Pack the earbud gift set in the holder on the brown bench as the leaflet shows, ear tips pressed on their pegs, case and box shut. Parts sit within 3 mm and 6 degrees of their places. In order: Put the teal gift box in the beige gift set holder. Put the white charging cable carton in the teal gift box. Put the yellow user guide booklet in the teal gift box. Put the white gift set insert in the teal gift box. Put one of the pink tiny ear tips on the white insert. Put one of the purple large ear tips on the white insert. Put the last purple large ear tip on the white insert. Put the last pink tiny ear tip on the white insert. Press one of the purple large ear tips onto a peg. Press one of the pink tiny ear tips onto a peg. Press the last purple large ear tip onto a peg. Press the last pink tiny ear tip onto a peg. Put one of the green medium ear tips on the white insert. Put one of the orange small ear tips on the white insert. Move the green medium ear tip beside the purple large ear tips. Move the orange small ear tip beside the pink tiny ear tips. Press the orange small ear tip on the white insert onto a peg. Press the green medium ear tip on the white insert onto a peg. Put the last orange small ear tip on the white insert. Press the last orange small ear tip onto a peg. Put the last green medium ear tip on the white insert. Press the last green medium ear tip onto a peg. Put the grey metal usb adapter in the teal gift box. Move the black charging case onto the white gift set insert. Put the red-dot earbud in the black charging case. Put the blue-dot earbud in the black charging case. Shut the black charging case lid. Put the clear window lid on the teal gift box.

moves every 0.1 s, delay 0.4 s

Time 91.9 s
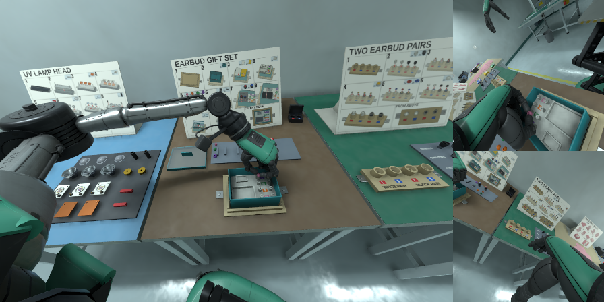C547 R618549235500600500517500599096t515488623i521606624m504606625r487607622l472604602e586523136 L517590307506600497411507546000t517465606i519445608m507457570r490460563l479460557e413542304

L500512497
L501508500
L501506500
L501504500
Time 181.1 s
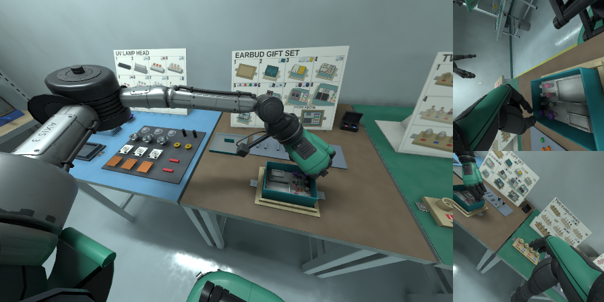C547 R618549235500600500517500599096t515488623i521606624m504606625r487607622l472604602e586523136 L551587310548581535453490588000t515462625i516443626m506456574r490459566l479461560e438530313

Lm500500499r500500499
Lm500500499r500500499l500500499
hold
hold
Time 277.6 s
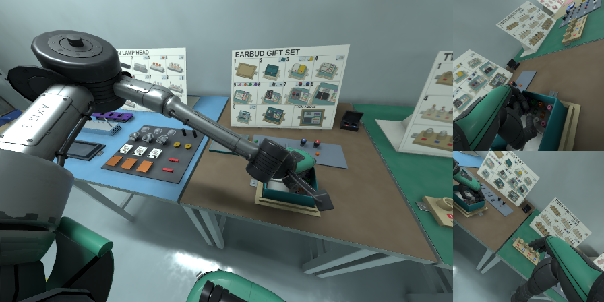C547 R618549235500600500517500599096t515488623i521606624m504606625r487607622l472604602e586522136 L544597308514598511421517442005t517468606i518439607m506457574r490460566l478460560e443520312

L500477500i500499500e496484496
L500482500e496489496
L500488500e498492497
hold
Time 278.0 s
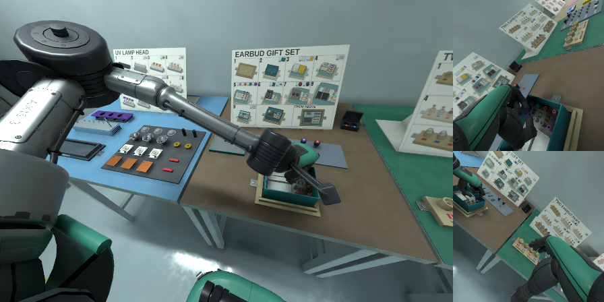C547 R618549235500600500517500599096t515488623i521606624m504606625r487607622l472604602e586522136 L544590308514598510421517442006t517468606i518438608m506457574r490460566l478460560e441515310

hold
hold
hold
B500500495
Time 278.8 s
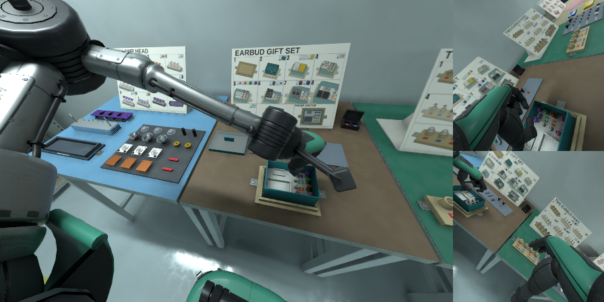C547 R618548234500600500517500599096t515488623i521606624m504606625r487607622l472604602e586522136 L544582308514598510421517442007t517469606i518437608m506457574r490460566l478460560e440510309

B500498476
hold
hold
hold
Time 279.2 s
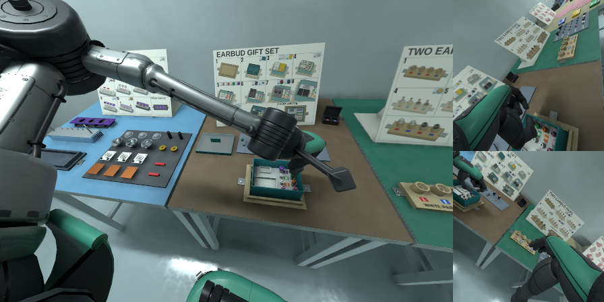C547 R618548234500600500517500599096t515488623i521606624m504606625r487607622l472604602e585522136 L544582307514599510421517442007t517469606i518437608m506457574r490460566l478460560e440510309

hold
hold
L501499503500502500500
L501499507500505500500
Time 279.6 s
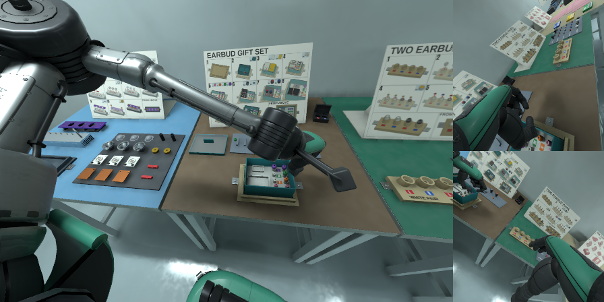C547 R618548234500600500517500599096t515488623i521606624m504606625r487607622l472604602e586522136 L544582308514598510421517442007t517469606i518437608m506457574r490460566l478460560e440510309

L503500512499508501500
L504501516498511502500
L506500520498514503500
L506500523499517502500
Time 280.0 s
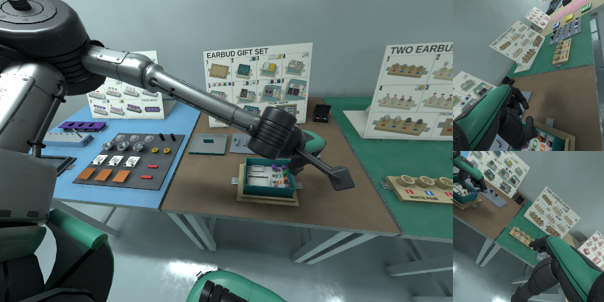C547 R618548234500600500516500599096t515488623i521606624m504606625r487607622l472604602e585522136 L545582309514599510419517444007t517469606i518437608m506457574r490460566l478460560e439510309

L507499525499518502500
L507499527499518502500
L508498527500518502500e508510504
L508499526500518502500
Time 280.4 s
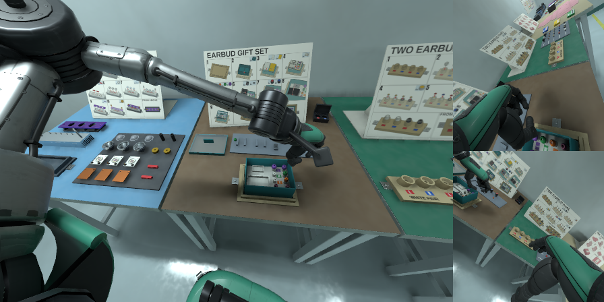C547 R618548234500600500516500599096t515488623i521606624m504606625r487607622l472604602e585522136 L546583315512599506410513458007t517469606i518437608m506457574r490460566l478460560e439510308

L508499525500518502500
L507500525500518503500
L507500525500519503500
L507500525501519503500
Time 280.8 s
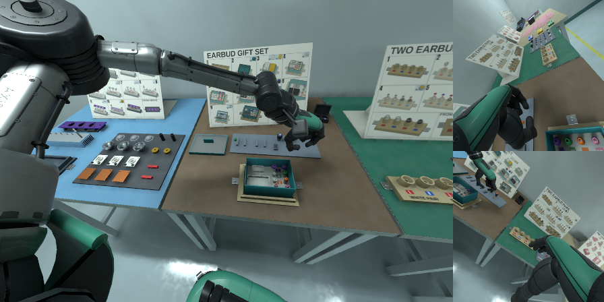C547 R618548234500600500517500599096t515488623i521606624m504606625r487607622l472604602e585522136 L549582326509600502402509481007t517469606i518437608m506457574r490460566l478460560e441511309

L507500525501518502500
L508501524501518502500
L507508522501517503500
L506517519501514502500
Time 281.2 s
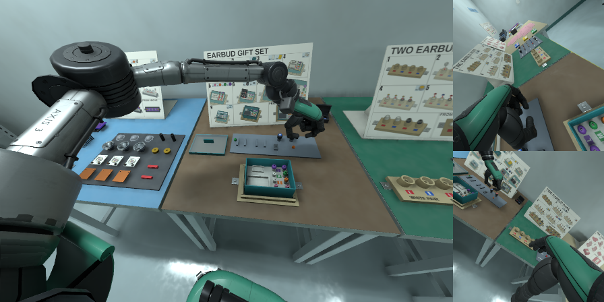C547 R618548234500600500517500599096t515488623i521606624m504606625r487607622l472604602e586522136 L552583337504600499401504510007t517469606i518437608m506457574r490460566l478460560e450526313

L503525512501509501500e526514495
L501529506e514513497
L500525502
L500519501
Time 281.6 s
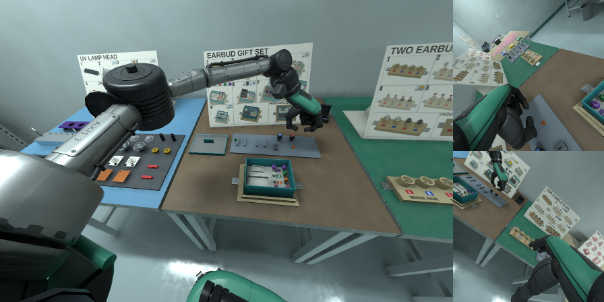C547 R618548234500600500517500599096t515488623i521606624m504606625r487607622l472604602e585522136 L555586346500600499406501533007t517469606i518437608m506457574r490460566l478460560e464534311

L500510500
hold
hold
hold
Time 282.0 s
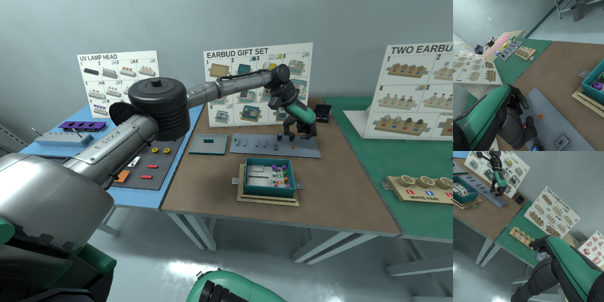C547 R618548234500600500517500599096t515488623i521606624m504606625r487607622l472604602e585522136 L555595347500600499407500537007t517469606i518437608m506457574r490460566l478460560e468537310

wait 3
L499506498
L497512496
L497516496
L498515498
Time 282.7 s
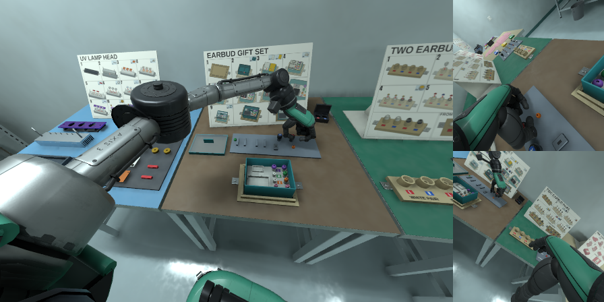C547 R618548234500600500516500599096t515488623i521606624m504606625r487607622l472604602e585522136 L555597347500600500407500536007t517469606i518437608m506457574r490460566l478460560e468539310

L499514499
L500512499
L500507500
hold
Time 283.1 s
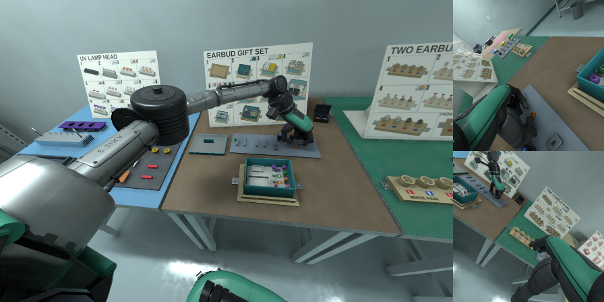C547 R618548234500600500516500599096t515488623i521606624m504606625r487607622l472604602e586522136 L555602346500600500407500536007t517469606i518437608m506457574r490460566l478460560e467541310

hold
Lr500501501
hold
L499500501r500501502
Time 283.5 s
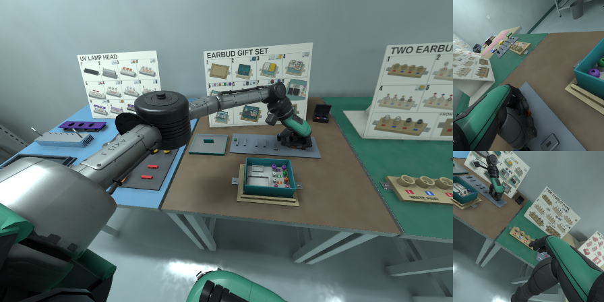C547 R618548234500600500517500599096t515488623i521606624m504606625r487607622l472604602e585522136 L555605346500600500407500536007t517469606i518437608m506457574r490459565l478460560e467543310

Lt500497500i500502500r500500501
L499500501t500495500i500505500
hold
L500500500i500505500
Li500505500
Lt500502499i500501499
Lm500500498r500500499l500500499
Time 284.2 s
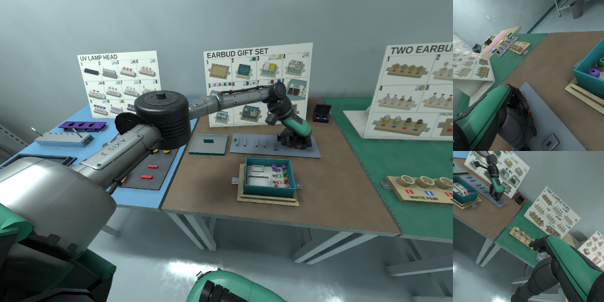C547 R618548234500600500517500599096t515488623i521606624m504606625r487607622l472604602e585522136 L555605346500600500407500537002t517465606i518440608m506457574r490460566l478460560e467543310

Lt500499499i500502499r500500498l501500498
Lm500500497r500500498
Lr500499498l500500498
hold
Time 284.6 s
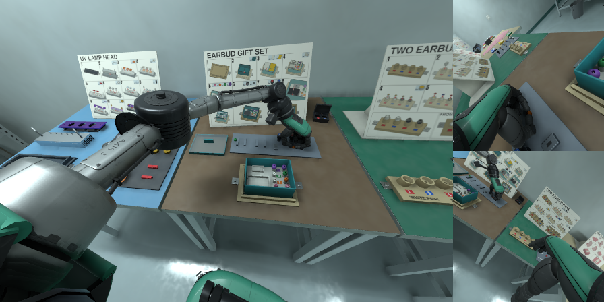C547 R618548234500600500517500599096t515488623i521606624m504606625r487607622l472604602e585522136 L555605346500600500407500536000t517465607i518443608m506457574r490460566l478460560e467543310

hold
L500495500
L500489500
L500480500e498487502
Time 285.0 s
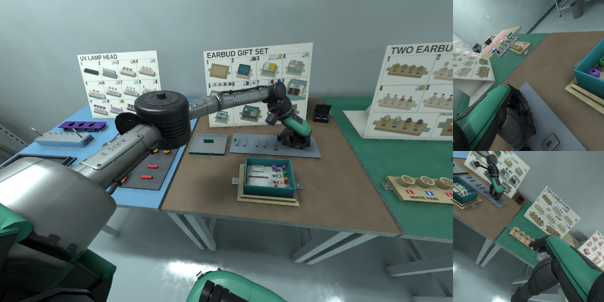C547 R618548234500600500517500599096t515488623i521606624m504606625r487607622l472604602e585522136 L555605346500600500407500536000t517465606i519444608m506457571r490459563l479460557e467543310

L499473500e497483503
L498464499
L495461495500501500500
L487467482499502498500
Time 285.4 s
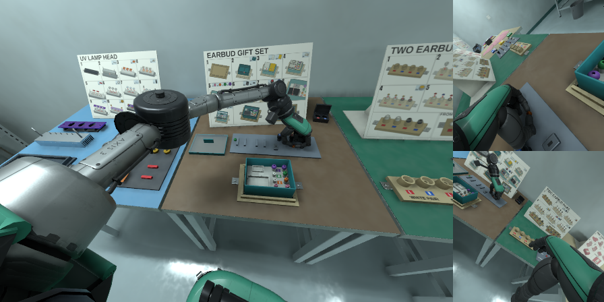C547 R618548234500600500516500599096t515488623i521606624m504606625r487607622l472604602e585522136 L555603346500600500407500536000t517465606i519444608m506457571r490459563l478460557e467541310

L476479469498503496500e451486506
L468490460497503494500
L465496457496503493500
L466500456496503494500
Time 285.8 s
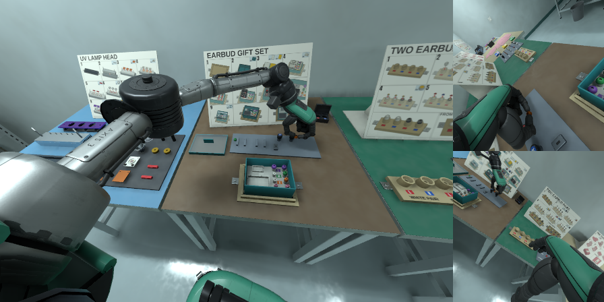C547 R618548234500600500516500599096t515488623i521606624m504606625r487607622l472604602e585522136 L553588345500600500407500537000t517465606i519444608m506457571r490459563l478460557e460533312

L468501457496503494500e451503492
L472502463497503495500e460502491
L477505470497503496500e468504491
L486510482
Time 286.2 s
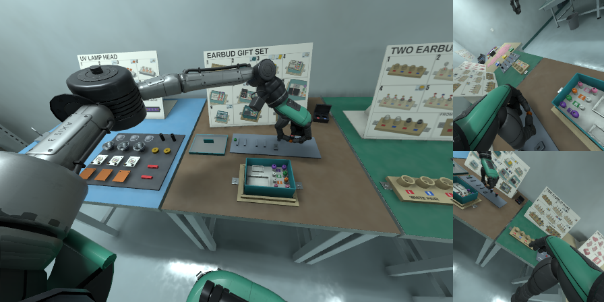C547 R618548234500600500516500599096t515488623i521606624m504606625r487607622l472604602e586522136 L543585331508600498409508540000t517465606i519444608m506457571r490459563l478460557e442532313

L494513492498501499500
L499509499
L500504500
hold
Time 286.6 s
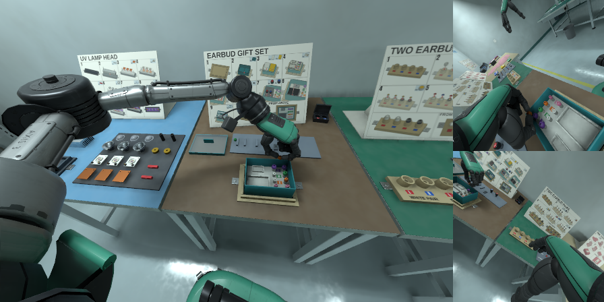C547 R618548234500600500516500599096t515488623i521606624m504606625r487607622l472604602e586522136 L531586315515599493412517544000t517465606i519444608m506457571r490459563l478460557e424534309

hold
hold
hold
hold
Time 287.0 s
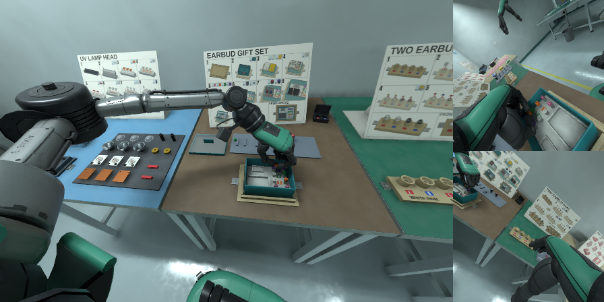C547 R618548234500600500516500599096t515488623i521606624m504606625r487607622l472604602e586522136 L530589314516598492412517544000t517465606i519444608m506457571r490459563l478460557e423535309

L498500493
L496501486
L495505483500501500500
L496509485
L497513491
L499513496
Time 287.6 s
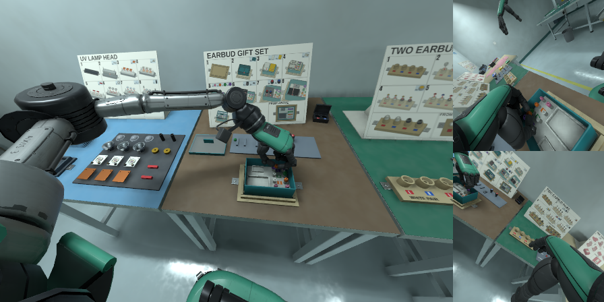C547 R618548234500600500517500599096t515488623i521606624m504606625r487607622l472604602e585522136 L530590312516598492412517544000t517465606i519444608m506457571r490459563l478460557e423535309

L500510499
L501506500
L502504501
L502503500
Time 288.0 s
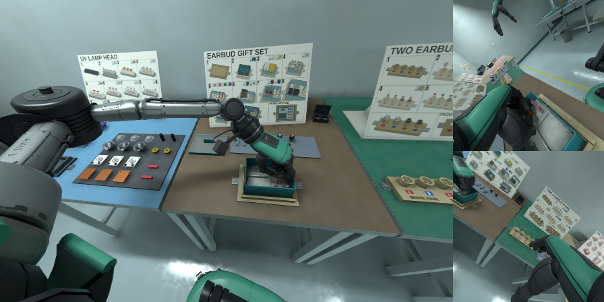C547 R618548234500600500517500599096t515488623i521606624m504606625r487607622l472604602e586522136 L528594307515598492412517545000t517465606i519444608m506457571r490459563l478460557e421536308

L501502500
L500501500
hold
hold
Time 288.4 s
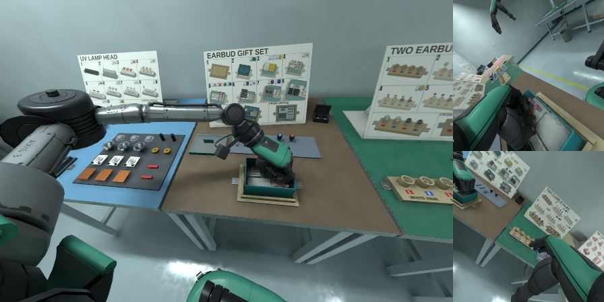C547 R618548234500600500517500599096t515488623i521606624m504606625r487607622l472604602e586522136 L529596307515598492412517545000t517465606i519444608m506457571r490459563l478460557e421538308

hold
Lt500499500i500501500
Lt500501500i500499500
Lt500502500i500498500
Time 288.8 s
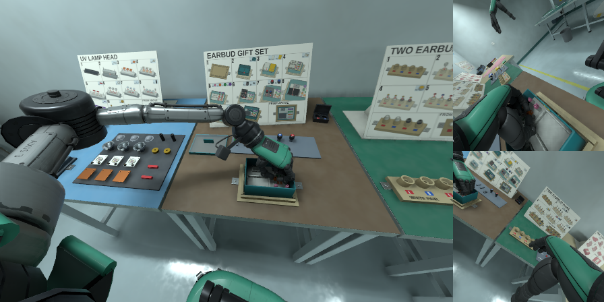C547 R618548234500600500517500599096t515488623i521606624m504606625r487607622l472604602e586522136 L529597307515598492412517545000t517465606i518444608m506457571r490459563l478460557e422538309

Lt500503500i500498500
Li500498500
Lt500501500i499497500m500500502r500500502l500500501
Lt500499500l500500502
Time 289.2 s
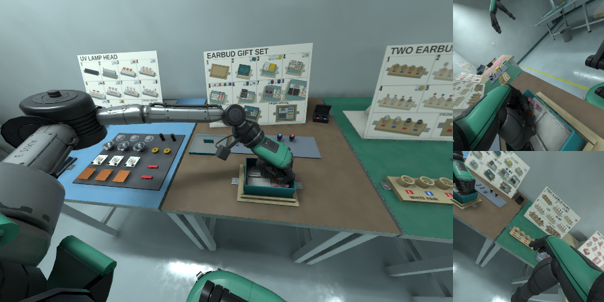C547 R618548234500600500517500599096t515488623i521606624m504606625r487607622l472604602e586522136 L529597307515598492412517545002t517466606i519443608m506457571r490459563l478460557e422538309

Lm500500502
Lm500500502r500501501
Lr500501501l501500501
hold
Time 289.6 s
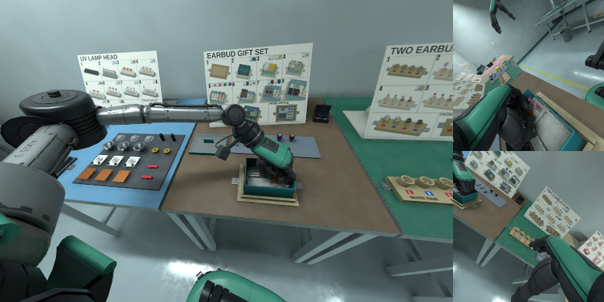C547 R618548234500600500517500599096t515488623i521606624m504606625r487607622l472604602e586522136 L529597307515598492412517545005t517468606i518439608m506457572r490459564l478460558e422538309

hold
L500495500r500500501e499494500
L499490500
L499482500
L499476499500500501500
L500473499502500503500
L501475499503500506500
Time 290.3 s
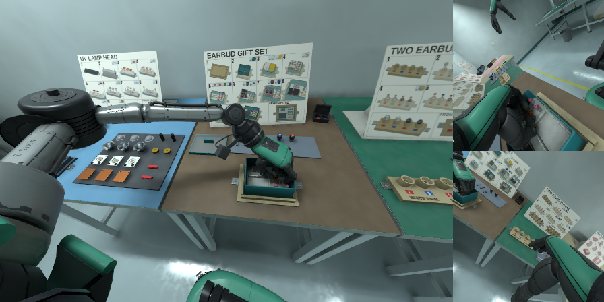C547 R618548234500600500517500599096t515488623i521606624m504606625r487607622l472604602e586522136 L529595307516598492412517545004t517467606i518439608m506457574r490460566l479460559e421537308

L501484499504500508500
L500492499505500509500e512481503
L500497499504501508500
L500498499503500506500
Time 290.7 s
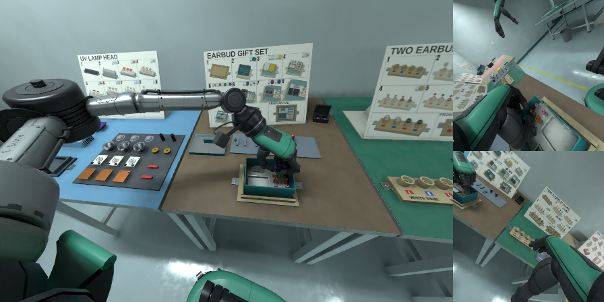C547 R618548234500600500517500599096t515488623i521606624m504606625r487607622l472604602e586522136 L529585307512599494412513545004t517467606i518439608m506457574r490460566l479460559e422532309

hold
hold
hold
Lt501501502i500498502
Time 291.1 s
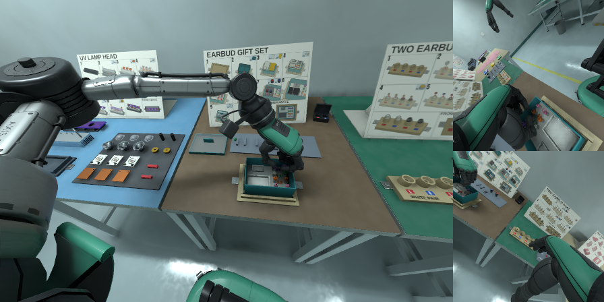C547 R618548234500600500516500599096t515488623i521606624m504606625r487607622l472604602e585522136 L528582307501600500411501545004t517467606i518439608m506457574r490460566l479460559e426525309

Lt501507508i498490510
Lt501522517i497474517
Lt499536515i497465512
Lt499532508i500471504
Lt498521500i501483498
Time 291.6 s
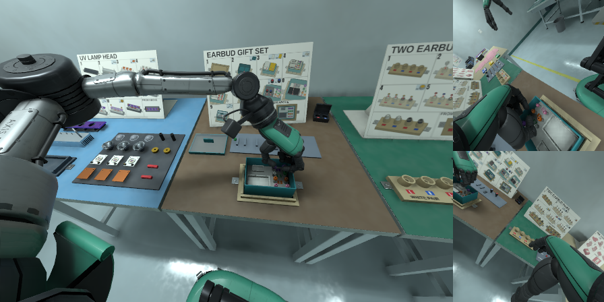C547 R618548234500600500517500599096t515488623i521606624m504606625r487607622l472604602e585522136 L528582307500600500411500545008t518469609i517435613m506457574r490460566l479460559e426525309

Lt498510498
hold
hold
hold
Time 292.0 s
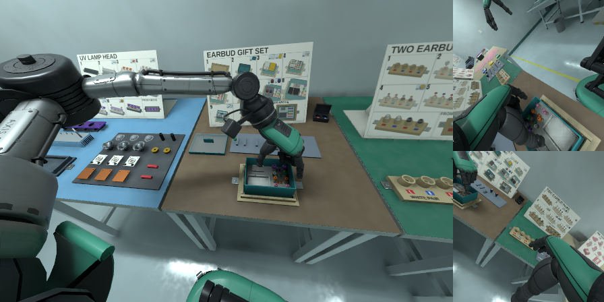C547 R618548234500600500516500599096t515488623i521606624m504606625r487607622l472604602e585522136 L528582307500600500411500545066t517507624i515396624m506457574r490460566l479460559e426525309

hold
Lt500494501i500501500
Lt500487501i500506500
Lt500483501i500510500
Lt500486500
Lt500486500i500509499
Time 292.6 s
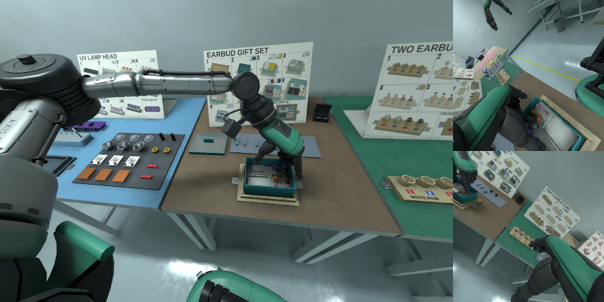C547 R618548234500600500516500599096t515488623i521606624m504606625r487607622l472604602e585522136 L528582307500600500411500545067t515510623i515400626m506457574r490460566l479460559e426525309

Lt500487501i500511500
Lt500494500i500512500
Lt500497500i500506500
Lt500498500i500505500
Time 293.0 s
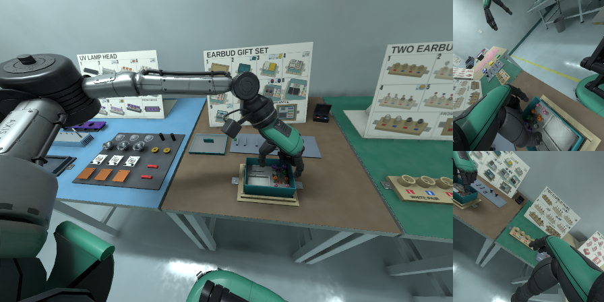C547 R618548234500600500516500599096t515488623i521606624m504606625r487607622l472604602e585522136 L528582307500600500411500545042t515491624i515412625m506457574r490460566l479460559e426525309

Li500504500
Lt500501500i499500500
Lt500498500i500503500m500500499r500500499l500500499
Lt500499500i500501500m500500501r499500500l500501500
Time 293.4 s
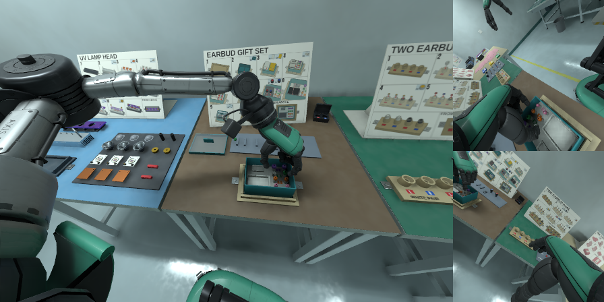C547 R618548234500600500516500599096t515488623i521606624m504606625r487607622l472604602e585522136 L528582307500600500411500545029t515484624i515423625m506457574r490460566l479460559e426525309

Lt500497500i500503500m500499500
Lt500499500i499500500m500500501
hold
Li500499500
L500500500
L500502500
L500505500
L500507500
L500506500
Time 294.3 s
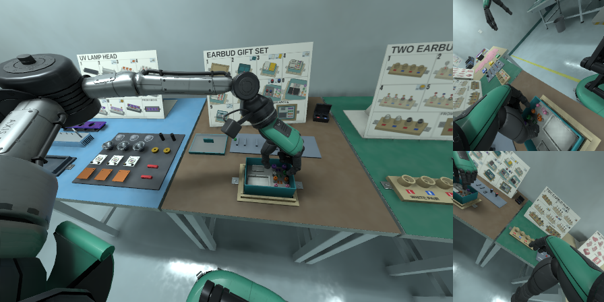C547 R618548234500600500516500599096t515488623i521606624m504606625r487607622l472604602e585522136 L528582307500600500411500545025t515481625i515426626m506457575r490460566l479461560e426525309

L500504500
hold
hold
Lt500498500i500502500
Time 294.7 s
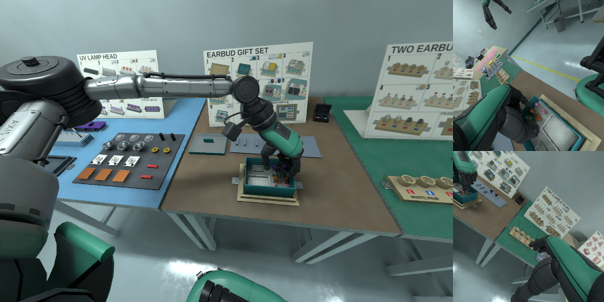C547 R618548234500600500516500599096t515488623i521606624m504606625r487607622l472604602e585522136 L528585307500600500411500545025t515481625i515425626m506457575r490460566l479461560e426526310

Lt500495500i500506500
Lt500495500
Lt500495500i500506500
Lt500495500i500506500
Lt500495500i500506500
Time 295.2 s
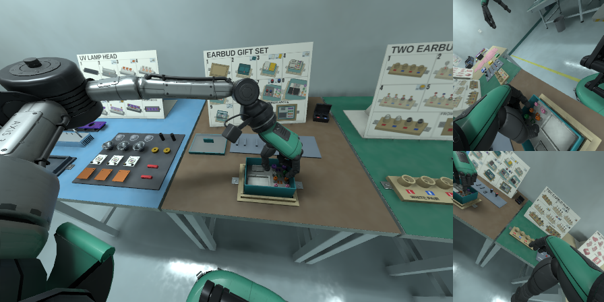C547 R618548234500600500516500599096t515488623i521606624m504606625r487607622l472604602e585522136 L528585307500600500411500545023t515480625i515426626m506457575r490460566l479461560e426526310

Lt499495500i500506500
Lt499495500i500506500
Lt500495500i501506500
Lt500495500i501506500
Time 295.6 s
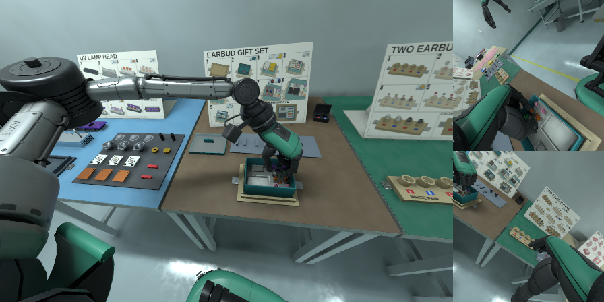C547 R618548234500600500516500599096t515488623i521606624m504606625r487607622l472604602e585522136 L528585307500600500411500545013t516474625i515434626m506457575r490460566l479461560e426526310

Lt500495500i501506500
Lt500495500i501506500
Lt500495499i500505499
Lt500494500
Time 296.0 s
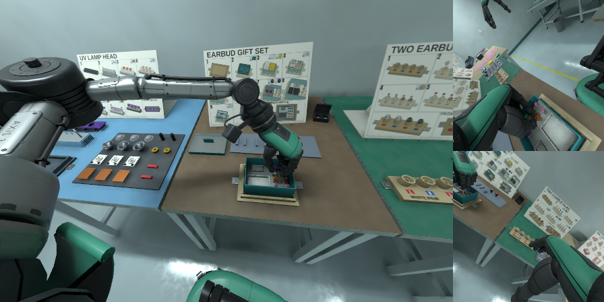C547 R618548234500600500516500599096t515488623i521606624m504606625r487607622l472604602e585522136 L528585307500600500411500545002t515467625i516442626m506457575r490460566l479461560e426526310

Lt500495500
Lt500497500i500501500
Lt501497499i501505499m500500498r500500499l500499499
Lt500497498m500500497r500499498l500499498
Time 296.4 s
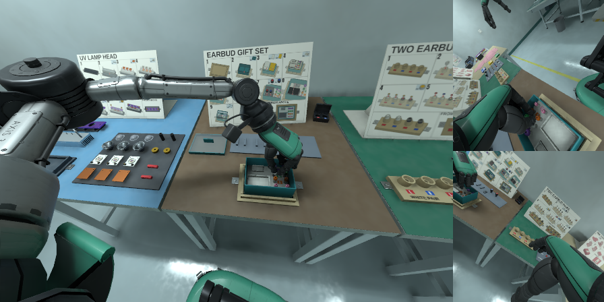C547 R618548234500600500516500599096t515488623i521606624m504606625r487607622l472604602e585522136 L528585307500600500411500545000t515462624i517448626m506457575r490460566l479461560e426526310

Lr500499497
Lt500496499m500500498l501500498
hold
Lt500495499i500504499m500500499r500500499
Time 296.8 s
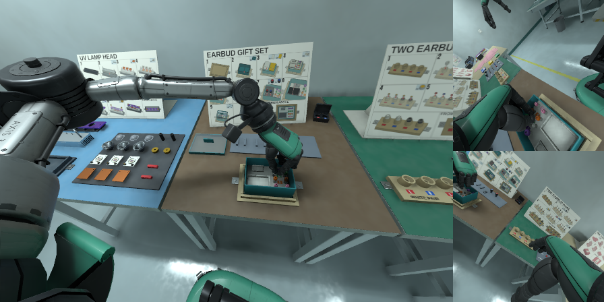C547 R618548234500600500516500599096t515488623i521606624m504606625r487607622l472604602e585522136 L528585307500600500411500545000t515460625i517449626m506457573r490460565l478460559e426526310

L500504499t501494498i501505498m500500498r500500498l500500499
L500509499
L500512500t500496499i500501500m500500499r500500499
L500511500t500496499i500499500m500500502r500500502l500500501
L500508500m500500503r500500503l500500502
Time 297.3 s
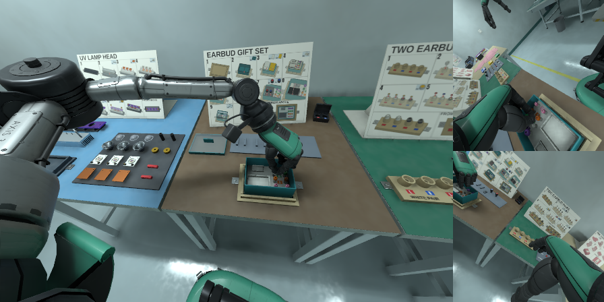C547 R618548234500600500516500599096t515488623i521606624m504606625r487607622l472604602e585522136 L528585307500600500411500545000t515460625i517449625m506457571r490459563l479460557e426526310

L500505500t500495499
L500503500t500497499i500499500m500500502l501500502
L500504500t501490497i501508497m500499500l501500500
L500505500m500500498r500500498l501500499
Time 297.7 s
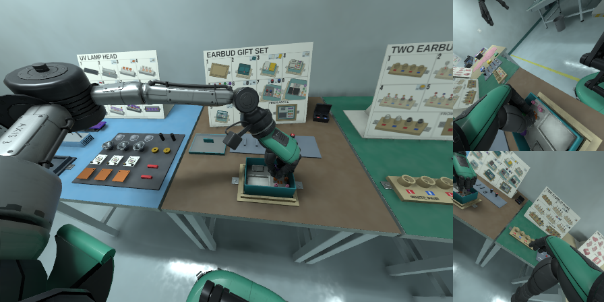C547 R618548234500600500516500599096t515488623i521606624m504606625r487607622l472604602e585522136 L528590307500600500411500545000t515461625i517450625m506457571r490460563l478460557e427529310

L500506500t501490497m500500497l500500498
L500506501r500499498l500500498
Lr500499498
Lm500500499
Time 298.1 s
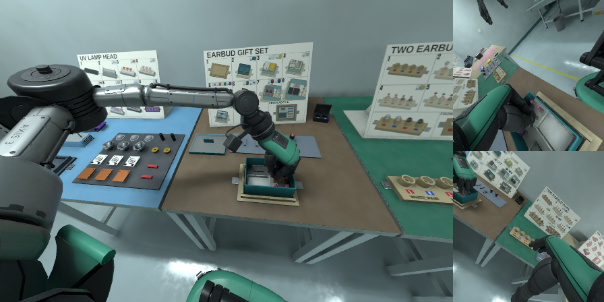C547 R618548234500600500517500599096t515488623i521606624m504606625r487607622l472604602e586522136 L529591307500600500411500545000t513460625i518454624m506456572r490460564l479460558e427529310

L498505501
hold
L497505500
L498505500
